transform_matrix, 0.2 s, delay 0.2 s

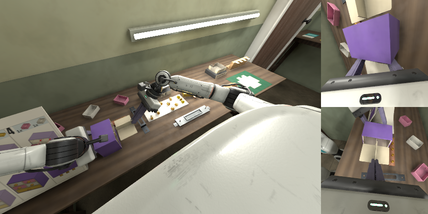R 462 -96 89, 4 66 -75, 100 -6 0, 1. L 485 110 48, 52 -3 -85, -85 5 -52, 70. Base. Camera 135 -42 552, 54 -36 -76, -55 -84 0
right matrix: 0.047 0.998 0.041 0.462 0.751 -0.063 0.657 -0.096 0.659 0.000 -0.752 0.089; gripper: 0.001
left matrix: -0.054 -0.851 0.522 0.485 -0.999 0.048 -0.025 0.110 -0.004 -0.523 -0.853 0.048; gripper: 0.070
base: 0.000 0.000 0.000

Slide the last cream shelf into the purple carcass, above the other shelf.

right matrix: 0.045 0.998 0.041 0.462 0.751 -0.061 0.658 -0.089 0.659 0.001 -0.752 0.089; gripper: 0.000
